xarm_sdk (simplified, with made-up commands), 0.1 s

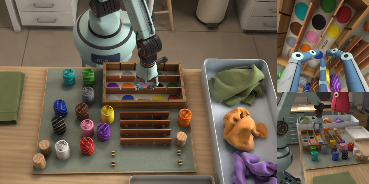R 334 165 942, -2 0 -100, 100 -3 -2, 22, tips 0 -20 146, 16 9 146, -17 10 146. Base. Camera 1279 6 2206, -58 8 -81, 7 100 5
arm.set_servo_cartesian([334.2, 164.6, 941.9, -178.8, 0.0, 88.3])
arm.set_gripper_position(135)
arm.move_thumb(0.0, -19.6, 146.3)
arm.move_index(16.4, 9.5, 146.5)
arm.move_middle(-16.5, 9.8, 146.5)
base.move(0.0, 0.0, 0.0)

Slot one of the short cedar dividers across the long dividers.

arm.set_servo_cartesian([385.2, 162.6, 948.8, -179.2, 0.2, 87.8])
arm.set_gripper_position(140)
arm.move_thumb(0.0, -20.0, 146.3)
arm.move_index(16.7, 9.6, 146.6)
arm.move_middle(-17.0, 10.3, 146.4)
